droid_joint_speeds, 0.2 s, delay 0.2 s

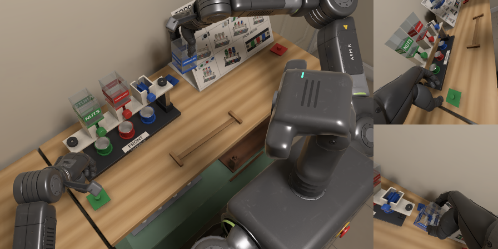R joints 130 31 -96 97 85 -86 70, 524 -106 284, 0 0 -100, 99 -10 0, 49, tips 15 14 124, 23 78 125, 7 78 126, -10 43 56, -22 42 51. L joints 93 81 -76 115 102 -64 -13, 428 311 128, 0 0 -100, -70 72 0, 28, tips 15 -25 124, 24 -68 126, 6 -69 125, -10 -40 66, -21 -39 60. Torso joints 229. Base. Camera -15 331 905, 43 -36 -83, -65 -76 -1

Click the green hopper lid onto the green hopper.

[-0.04, -0.65, 0.01, -0.73, 0.08, 0.13, -0.28, 0.64, 0.000, 0.000, 0.000, 0.000, 0.000, 0.000, 0.000, 0.000, 0.000, 0.000, 0.000, 0.000, 0.000, 0.000, 0.000, -0.14, 0.01, -0.09, 0.01, -0.10, 0.20, -0.04, 0.71, 0.000, 0.000, 0.000, 0.000, 0.000, 0.000, 0.000, 0.000, 0.000, 0.000, 0.000, 0.000, 0.000, 0.000, 0.000, -0.004, 0.000, 0.000, 0.00]
